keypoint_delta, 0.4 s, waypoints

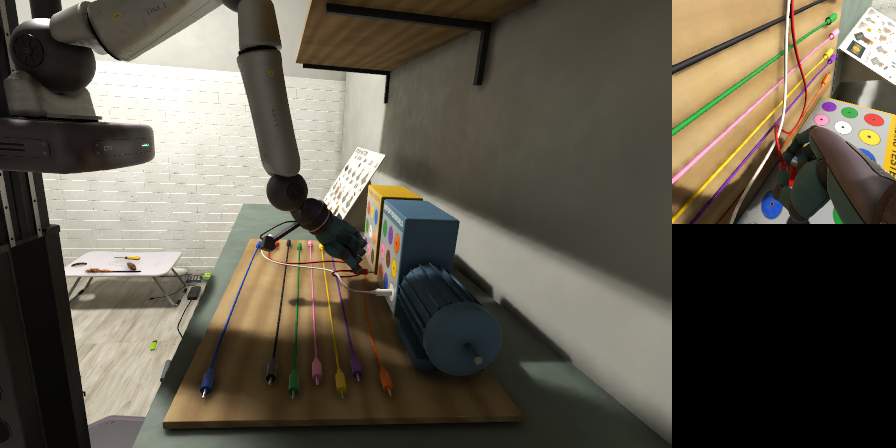R 74 289 687, 74 59 -32, 13 34 93, 0, tips 18 36 106, 19 58 109, 6 45 63, -10 43 56, -22 42 50. Base. Camera 1154, 2 26 97, 100 -6 0

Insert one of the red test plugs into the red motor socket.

R502501501501502504500499496t502515491i504482487m500501498r500501498l500501499
